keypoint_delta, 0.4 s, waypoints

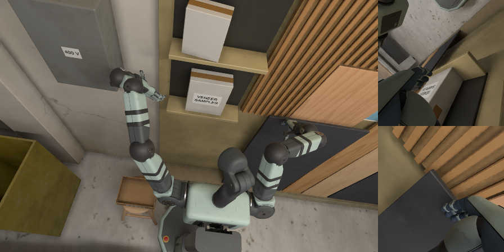R 640 950 564, 0 100 0, 10 0 99, 81, tips 13 -10 103, 18 89 104, 3 90 105, -11 90 102. L -80 733 637, 29 42 86, -62 -60 50, 81, tips 12 31 89, 18 -110 89, 3 -111 91, -11 -111 88. Camera 2170, 10 86 51, 99 -12 0

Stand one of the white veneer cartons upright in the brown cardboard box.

R500500500 L510477477482568479533479488t500500500m500500499r500500500
